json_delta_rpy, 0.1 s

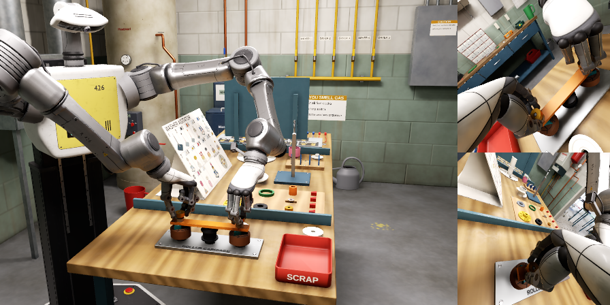R 521 55 872, 0 -1 -100, 11 99 -1, 18, tips 16 33 134, 25 65 134, 6 68 134, -11 47 60. L 668 147 874, 0 1 -100, -32 95 1, 18, tips 16 -33 134, 26 -68 135, 7 -67 134, -11 -47 60. Base. Camera 1366 -557 1324, -70 67 -26, 69 72 -1

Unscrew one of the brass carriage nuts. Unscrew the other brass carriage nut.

{"right": {"position": {"x": 1.1, "y": 1.0, "z": 0.3}, "rotation": {"roll": 0.0, "pitch": -0.3, "yaw": 11.1}, "grip": 0.03, "index": {"index_x": -0.5, "index_y": 1.3, "index_z": 0.6}}, "left": {"position": {"x": -0.4, "y": -0.4, "z": 0.0}, "rotation": {"roll": 0.0, "pitch": 0.5, "yaw": 11.4}, "grip": 0.03, "thumb": {"thumb_x": -1.0, "thumb_y": -0.8, "thumb_z": 0.1}}}
